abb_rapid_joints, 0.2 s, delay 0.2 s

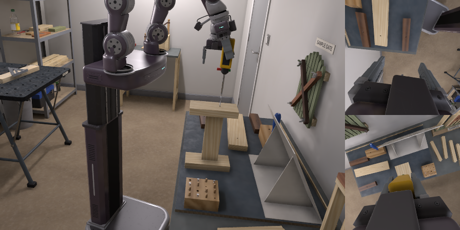R joints -9 2 18 97 -1 41 2, 491 -120 1346, 38 6 -92, 14 -99 0, 46. L joints 31 12 15 119 -1 33 -110, 335 354 1194, 0 1 -100, -98 -17 0, 94. Torso joints 920. Base. Camera 657 -1226 1572, -30 86 -41, 94 35 6
T_ROB_R: MoveAbsJ [-9.2,1.7,17.7,96.6,-0.5,41.3,1.7], vmax, fine, tool0;
T_ROB_R: g_MoveTo 46.0;
T_ROB_L: MoveAbsJ [30.7,12.3,15.2,118.6,-1.0,33.4,-109.8], vmax, fine, tool0;
T_ROB_L: g_MoveTo 94.0;
Set_torso [920.0];
Set_base [0.0,0.0,0.0];

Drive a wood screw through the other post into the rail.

T_ROB_R: MoveAbsJ [-9.2,1.8,18.5,97.4,-0.5,39.6,1.6], vmax, fine, tool0;
T_ROB_R: g_MoveTo 36.3;
T_ROB_L: MoveAbsJ [30.7,12.2,15.3,118.6,-1.0,33.3,-109.9], vmax, fine, tool0;
Set_base [0.1,0.0,0.0];
